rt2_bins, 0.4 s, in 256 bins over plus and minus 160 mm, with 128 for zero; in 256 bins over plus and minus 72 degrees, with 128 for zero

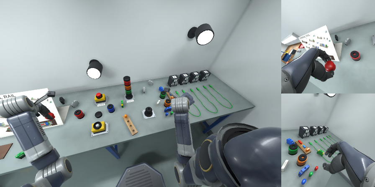R 424 -380 1012, 31 -15 -94, 36 -90 26, 28, tips 15 26 124, 24 68 125, 7 69 125, -10 40 66, -21 39 59. L 512 429 1029, 0 1 -100, -78 -62 0, 33, tips 15 -22 124, 23 -70 125, 7 -70 125, -10 -42 56, -22 -42 51. Base. Camera 110 -19 1517, 66 -17 -73, -25 -97 0

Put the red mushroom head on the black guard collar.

0 128 128 128 128 128 128 182 128 128 128 128 128 128 128 128 128 128 128 128 128 128 128 134 60 129 128 128 112 206 128 127 127 128 129 128 128 128 128 128 127 127 128 128 128 128 128 128
